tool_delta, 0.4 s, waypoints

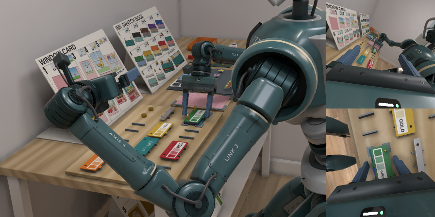R 81 614 1473, -15 90 -40, -93 0 36, 68. L -131 340 1027, 31 7 95, 90 -33 -27, 110. Base. Camera 652, -2 37 93, 100 5 0

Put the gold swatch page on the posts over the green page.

R537513467500500500499 L500500500 B500500500
